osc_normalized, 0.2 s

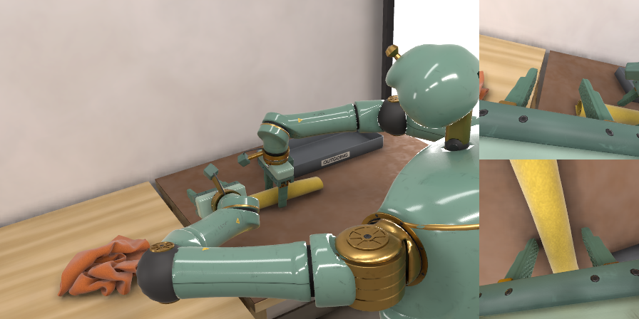R 651 -72 870, 16 -5 -99, 95 -27 17, 65. L 653 145 987, 95 -25 -20, -26 -97 0, 63. Base. Camera -314 771 1653, 71 -54 -46, -64 -76 -10

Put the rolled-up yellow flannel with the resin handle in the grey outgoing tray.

[0.003, -0.005, 0.002, 0.000, 0.000, 0.000, 0.54, 0.000, 0.000, 0.000, 0.000, 0.000, 0.000, -0.15, 0.000, 0.000, 0.000]
